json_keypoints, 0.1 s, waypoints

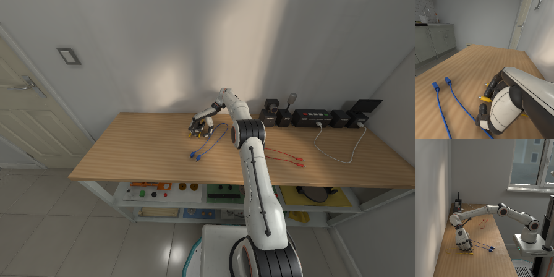R 644 224 0, -51 6 -86, 3 100 5, 10, tips 25 44 154, 25 90 156, 9 61 106, -14 57 94, -30 55 85. Base. Camera 23 159 614, 70 2 -71, 3 -100 0
{"arm": {"points": [704.7, 216.3, 102.8, 643.6, 208.7, -1.2, 644.6, 238.8, 0.3], "thumb": [24.9, 44.0, 154.3], "index": [24.9, 89.6, 156.4], "middle": [9.1, 61.4, 105.5], "ring": [-13.7, 57.3, 94.1], "little": [-30.3, 55.4, 84.9]}, "base": [0.0, 0.0, 0.000]}

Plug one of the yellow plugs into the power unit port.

{"arm": {"points": [706.5, 220.4, 97.2, 645.4, 207.0, -6.4, 646.5, 237.7, -6.4], "thumb": [24.0, 43.1, 154.8], "index": [24.9, 89.2, 156.3], "middle": [9.1, 61.5, 105.8], "ring": [-13.8, 57.3, 93.2], "little": [-30.0, 55.4, 85.0]}, "base": [0.0, 0.3, 0.000]}
